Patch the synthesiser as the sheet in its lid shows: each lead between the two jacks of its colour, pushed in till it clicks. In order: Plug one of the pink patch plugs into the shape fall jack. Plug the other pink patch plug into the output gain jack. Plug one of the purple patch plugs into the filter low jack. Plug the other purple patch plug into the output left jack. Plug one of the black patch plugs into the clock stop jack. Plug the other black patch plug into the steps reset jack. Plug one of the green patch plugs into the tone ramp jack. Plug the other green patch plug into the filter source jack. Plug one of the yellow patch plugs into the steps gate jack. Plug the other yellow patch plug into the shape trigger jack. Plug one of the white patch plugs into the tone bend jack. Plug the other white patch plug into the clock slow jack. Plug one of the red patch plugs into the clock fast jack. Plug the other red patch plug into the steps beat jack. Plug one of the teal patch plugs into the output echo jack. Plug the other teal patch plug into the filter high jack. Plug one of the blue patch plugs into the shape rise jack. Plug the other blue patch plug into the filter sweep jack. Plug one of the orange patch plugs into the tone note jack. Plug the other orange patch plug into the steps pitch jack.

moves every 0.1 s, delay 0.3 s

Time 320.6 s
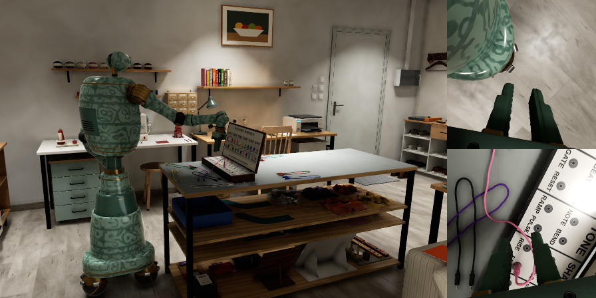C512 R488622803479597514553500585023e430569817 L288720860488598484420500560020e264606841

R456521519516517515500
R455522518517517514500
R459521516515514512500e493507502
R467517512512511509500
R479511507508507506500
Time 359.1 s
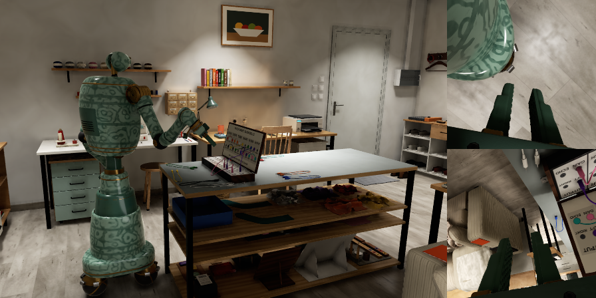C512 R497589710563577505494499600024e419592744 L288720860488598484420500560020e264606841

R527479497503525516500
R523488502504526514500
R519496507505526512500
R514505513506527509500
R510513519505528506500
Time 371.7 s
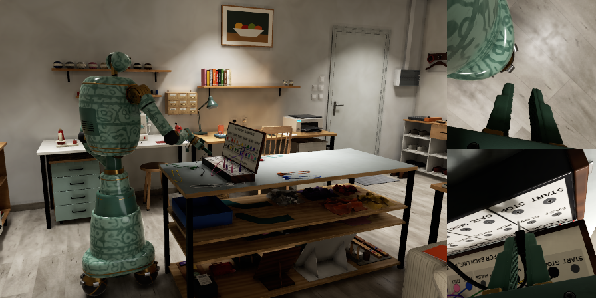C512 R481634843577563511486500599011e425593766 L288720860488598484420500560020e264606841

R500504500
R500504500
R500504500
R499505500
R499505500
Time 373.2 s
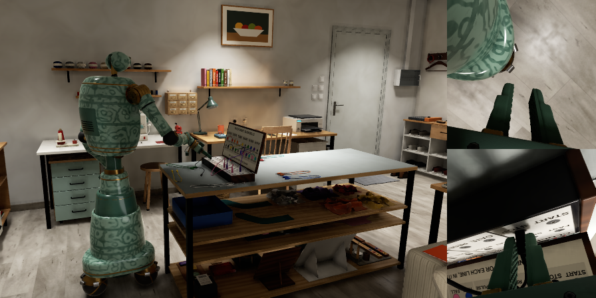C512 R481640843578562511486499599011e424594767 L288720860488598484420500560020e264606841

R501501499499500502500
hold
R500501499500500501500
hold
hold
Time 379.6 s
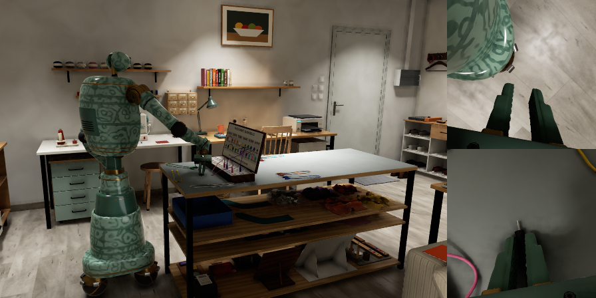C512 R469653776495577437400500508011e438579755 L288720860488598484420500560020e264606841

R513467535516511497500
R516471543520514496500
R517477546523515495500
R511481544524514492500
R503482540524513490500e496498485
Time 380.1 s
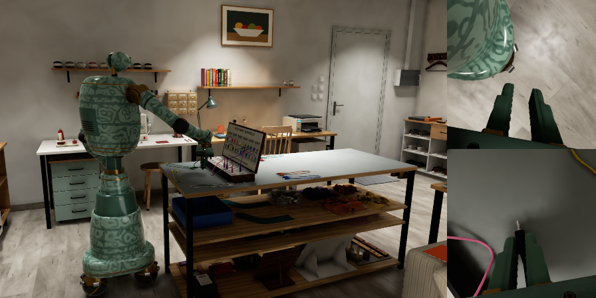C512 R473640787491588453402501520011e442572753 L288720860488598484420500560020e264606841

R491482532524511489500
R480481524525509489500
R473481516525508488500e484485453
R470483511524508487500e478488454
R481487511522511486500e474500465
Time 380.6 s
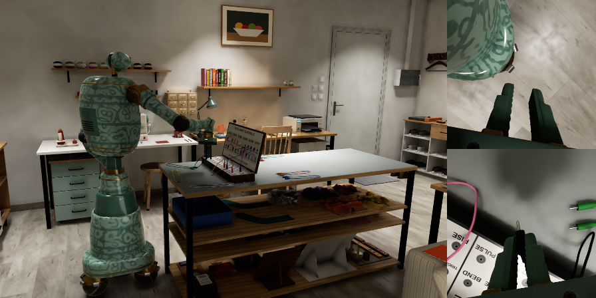C512 R474630808500600498410501544011e440568742 L288720860488598484420500560020e264606841

R497490512520514486500e471515479
R513494512517518487500e471528493
R524498512515520486500
R532501513513521485500
R536505513511522485500
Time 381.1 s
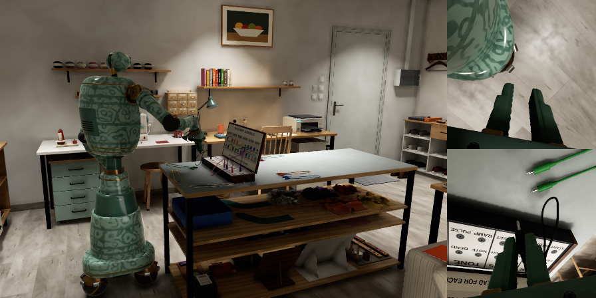C512 R466622815528589535422500562011e427572727 L288720860488598484420500560020e264606841

R537514513509522485500
R533522512507520486500
R521524508504513490500
R508522504502506495500
R502514502
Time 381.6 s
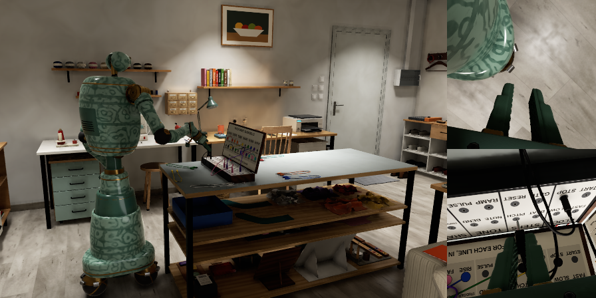C512 R485626822564569534453500588011e414593741 L288720860488598484420500560020e264606841

hold
hold
hold
R500501500
R500502500
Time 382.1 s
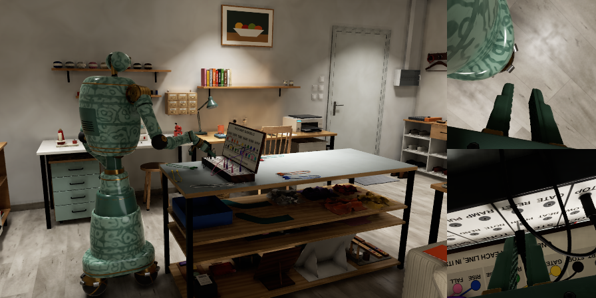C512 R489633824571563530461500592011e411596745 L288720860488598484420500560020e264606841

R500503501
R500503501
R500503501
R500503501
R500504500
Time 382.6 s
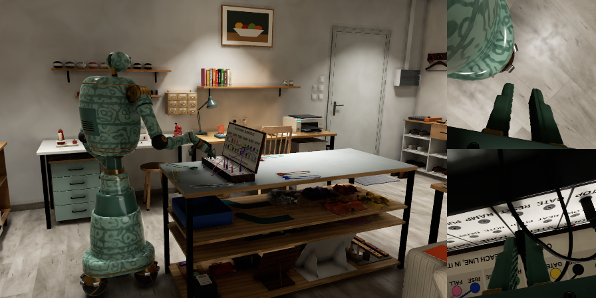C512 R489634824571563530461500592011e411597746 L288720860488598484420500560020e264606841

R500505500
R500505500
R500505500
R500505500
R500507500
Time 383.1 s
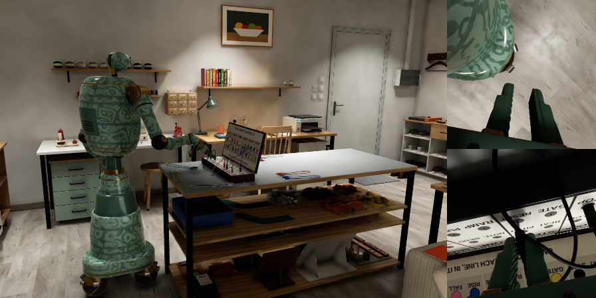C512 R489637824571563530461500592011e410597747 L288720860488598484420500560020e264606841

R500508500
R500508499
R500509499
R500511499
R500513500
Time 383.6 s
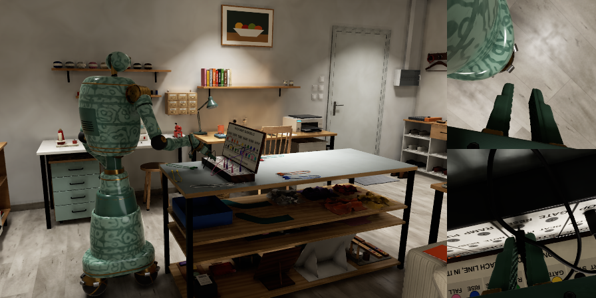C512 R489638824572562530461500592011e410598747 L288720860488598484420500560020e264606841

R500514500e503500501
R500514500
R499514499
R501501500500500501500
R500501500499500502500
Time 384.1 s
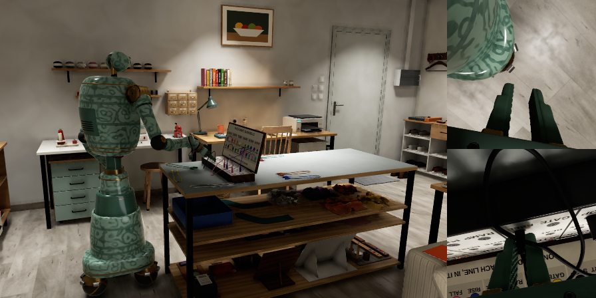C512 R489640824573561531461500592011e410598747 L288720860488598484420500560020e264606841

hold
hold
L500500500
hold
R500500500500500500500
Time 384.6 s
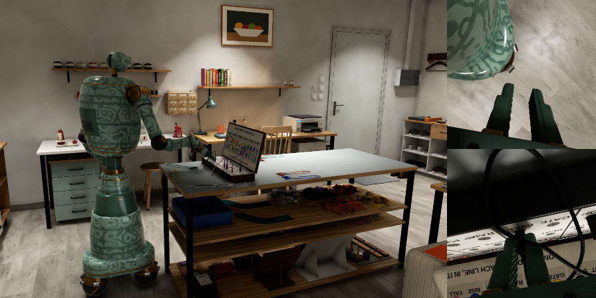C512 R489640824572562530461500592011e410598747 L288720860488598484420500560020e264606841

hold
hold
hold
R500500500500500500510
hold
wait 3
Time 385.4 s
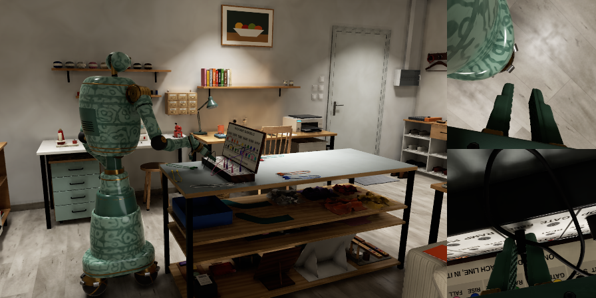C512 R489640824573562530461500592021e410598747 L288720860488598484420500560020e264606841

R493494497499500502500
R485487494
R474477495499496504503
R465468500497491507500
R466465510494485511500e519483485
R471468520492479514500e536479496
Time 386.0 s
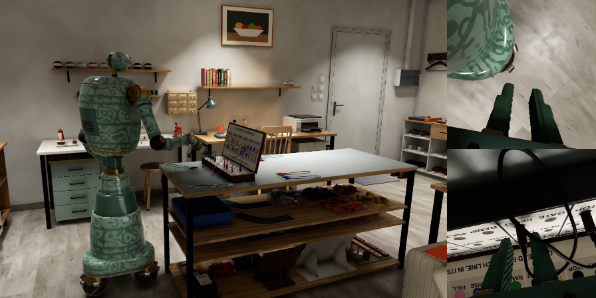C512 R483634822569565531459500591024e408597742 L288720860488598484420500560020e264606841

R474471526490476515500e544478509
R476472527488476515500
R477474526486476514500
R478477523485475513500
R480482518486474511500
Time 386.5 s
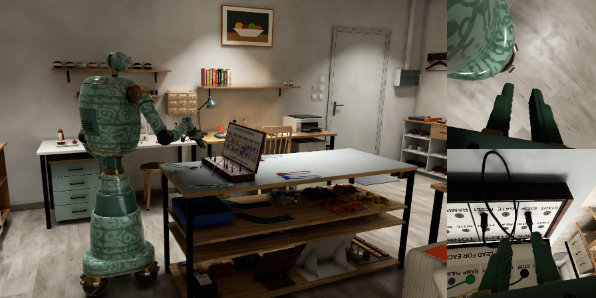C512 R466617832539584539429500570024e425587743 L288720860488598484420500560020e264607841

R482488513486474508500
R483497507486473506500
R485505501487473505500e508495519
R488516491489472503500e500502508
R490526482491472501500e494507496
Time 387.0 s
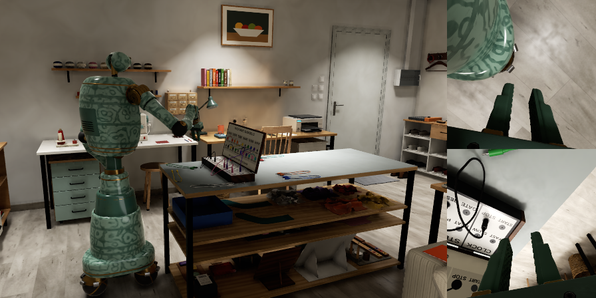C512 R455610840508597524404501528024e440577759 L288720860488598484420500560020e264607841

R491533477491472500500
R493534477489472499500
R494531480487473497500
R494525484485475494500
R494520489484476492500e495508513
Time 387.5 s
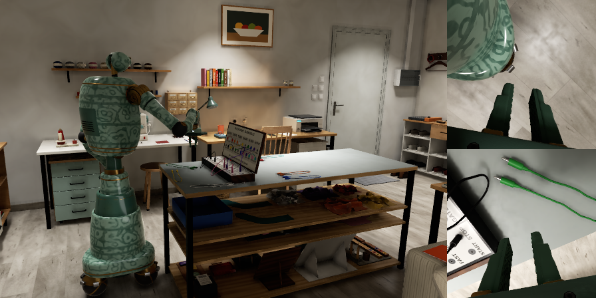C512 R450624831499600505403500475024e438580759 L288720860488598484420500560020e264607841

R494517492484477490500e494510516
R494514494484478488500e494509516
R494512496484478487500e494509516
R494510498485479485500e492510515
R494508499486480483500e490511513
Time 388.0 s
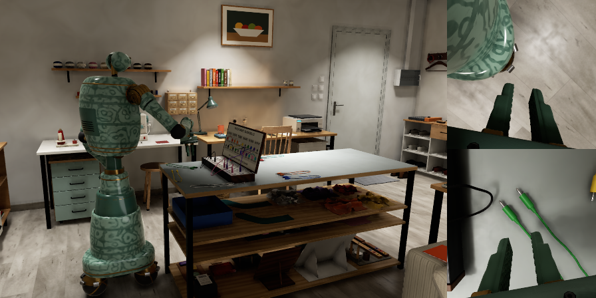C512 R447636825519596478424500435024e435585765 L288720860488598484420500560020e264606841

R495506500489483485500
R496504501492487488500
R497502501496493493500
R499501500
hold
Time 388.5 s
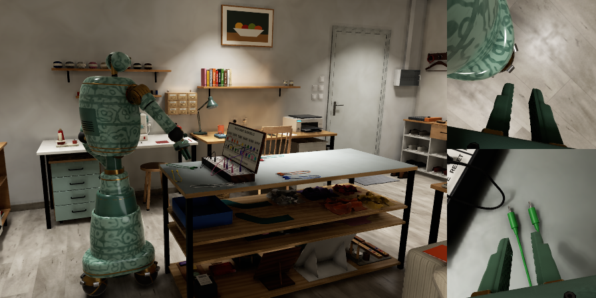C512 R444640825553579470451500413024e430590771 L288720860488598484420500560020e264606841

R500500499500500500500
hold
R507504498500499500500
R516510496500498500500
R521516494500498500500
R522519494500498500500
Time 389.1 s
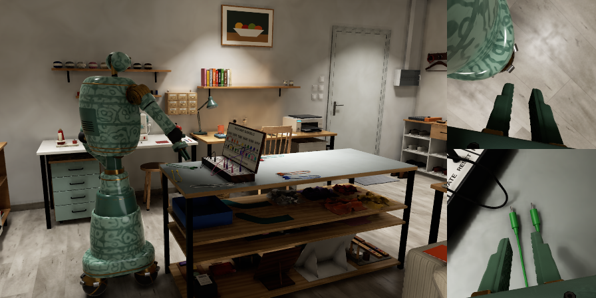C512 R444641825555578470453500412024e430590771 L288720860488598484420500560020e264606841

R518519495500498500500
R510519496
R505514497
R502509499501500500476
R501505500
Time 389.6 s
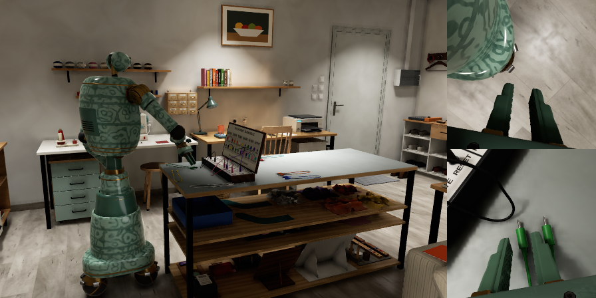C512 R455650822557577471456499410024e434586770 L288720860488598484420500560020e264606841

hold
hold
R499502498
hold
hold
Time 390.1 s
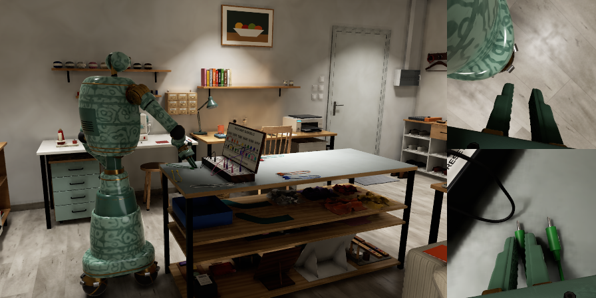C512 R456653822557577472456501410010e434586770 L288720860488598484420500560020e264606841

R499490501500501502500
R499479505501504504500
R498471516504512508500
R495470526508519513500
R494476530511523514500
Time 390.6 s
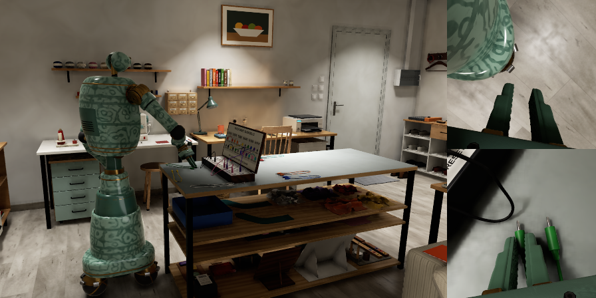C512 R455650823555579472455500411010e435585770 L288720860488598484420500560020e264606841

R495483530512524514500
R497487525514523513500
R498488519516523512500
R500488510517523511500
R503489500518522509500
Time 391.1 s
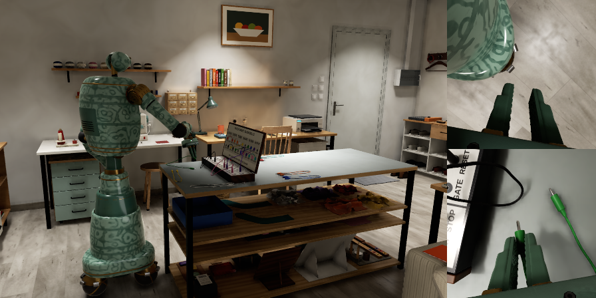C512 R453638837523593473425499434010e436584779 L288720860488598484420500560020e264606841

R507490489520521508500
R509491481521521507500
R509492476521520505500
R508495474522520504500e485494440
R507499475523520502500e475497441
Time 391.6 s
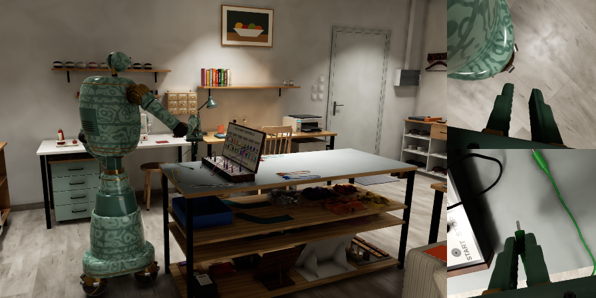C512 R455632837499600503404500470010e438581762 L288720860488598484420500560020e264606841

R506501477523519500500e467501447
R512501480521521497500e462506458
R520500482519523496500e460512471
R529496484516525495500e463516484
R535493486514527495500e468519496
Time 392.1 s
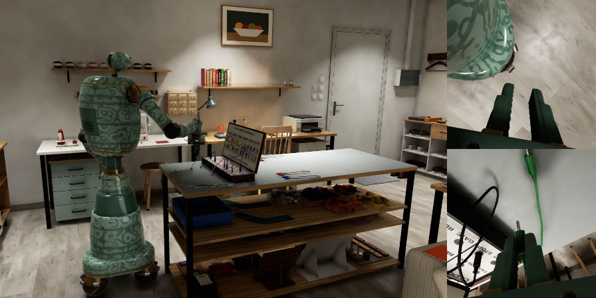C512 R459630824503590544400500507010e424580733 L288720860488598484420500560020e264606841

R540491488512528494500e474521506
R542492490510528493500e477524516
R543499491509528493500e479528526
R540508492508526493500e480528533
R527517495505518494500e484522529
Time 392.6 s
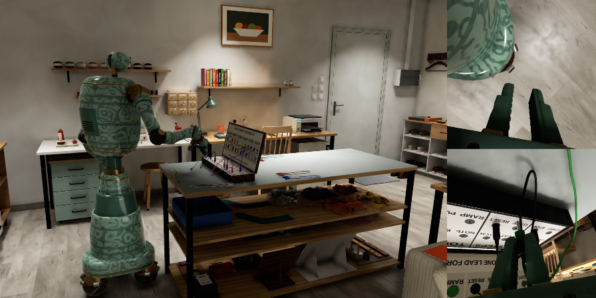C512 R478626816537573558416500553010e409590731 L288720860488598484420500560020e264606841

R513521499502509497500e489514521
R504515501500504499500e494507512
hold
hold
R499501501
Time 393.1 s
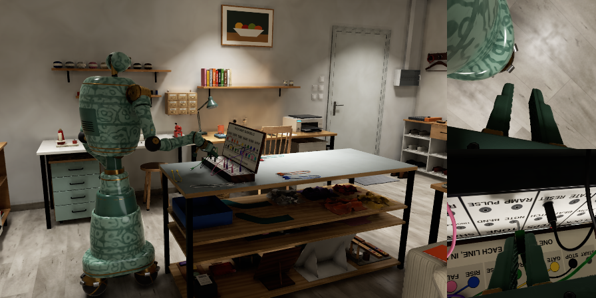C512 R493633813561563548437500578010e401599743 L288720860488598484420500560020e264606841

hold
hold
R500500502
R500501502
R500502502
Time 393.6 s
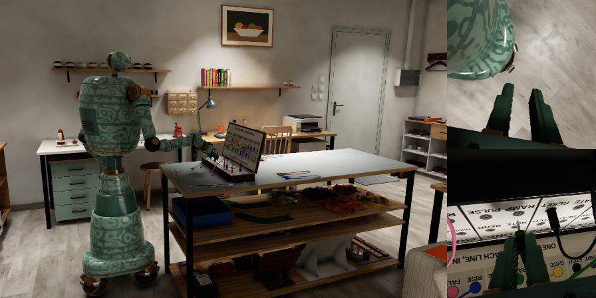C512 R493634813561563548438500579010e401599743 L288720860488598484420500560020e264606841

R500502502
R500503502
R500504501
R500505500
R500505500
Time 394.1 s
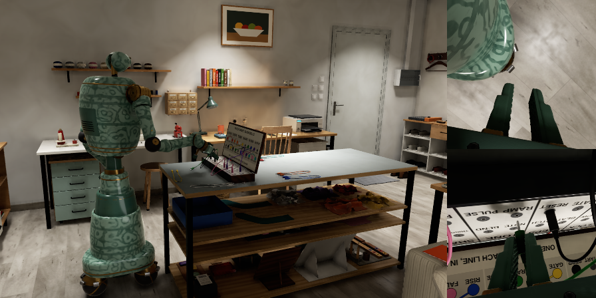C512 R493635814561563548438500579010e401600744 L288720860488598484420500560020e264606841

R500504500
R499505500
R499506501
R499507501
R500508501
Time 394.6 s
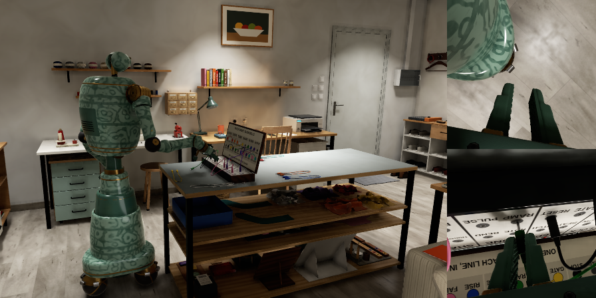C512 R493637814561563548438501579010e401600745 L288720860488598484420500560020e264606841

R499507500
R499509501
R500511501
R500512501
R499512501
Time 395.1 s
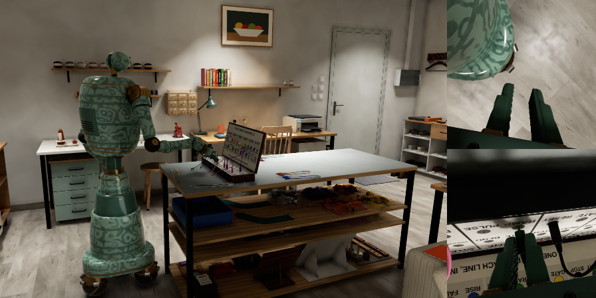C512 R493639814562562548438501579010e401600745 L288720860488598484420500560020e264606841

R499513501
R499515501
R501501501499500502500
hold
R500501501
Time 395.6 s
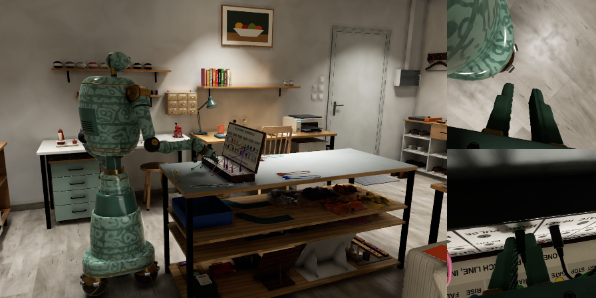C512 R493640814563561548439501579010e400601745 L287720860488598484420500560020e264606841

hold
hold
hold
R500500500500500500500
hold
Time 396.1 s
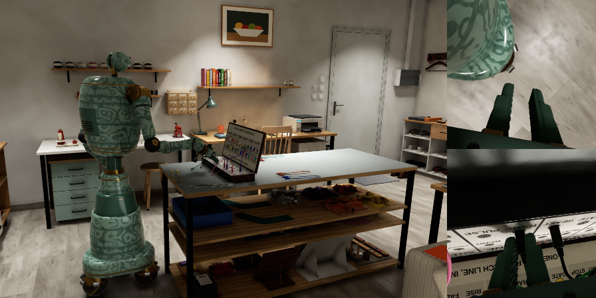C512 R493640814562562548439501579010e401601745 L288720860488598484420500560020e264606841

hold
hold
R500500500500500500510
hold
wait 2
R498498499500500500503
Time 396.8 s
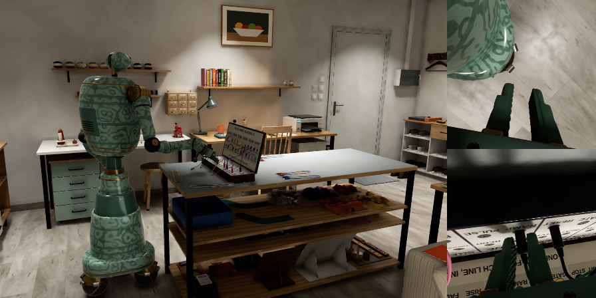C512 R493640814562562548439501579020e400601745 L288720860488598484420500560020e264606841

R492492495500499501500
R486483490499498502500
R483470488497495505500
R485463492494490508500
R496463504490484512500
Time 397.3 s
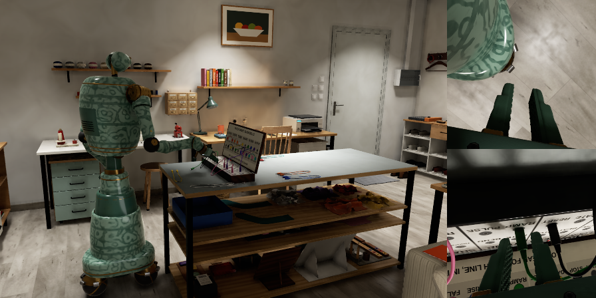C512 R490636812561563548438500578023e399599741 L288720860488598484420500560020e264606841

R507466514487480514500
R512469519484478514500
R509471520482479514500
R503474520480481513500
R495479521478483512500e544472544
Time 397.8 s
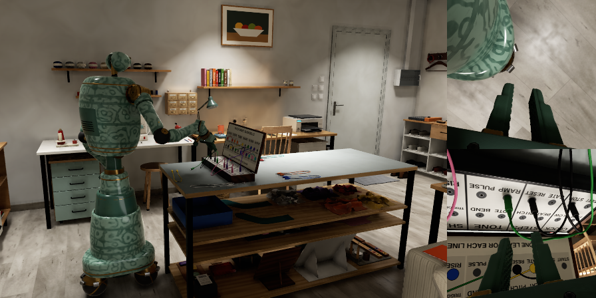C512 R489618815531583546417500556023e425581735 L288720860488598484420500560020e264606841

R484486523476486511500e531485553
R474494524474489510500
R466504521473492509500
R462515516472495508500
R462526507472499508500
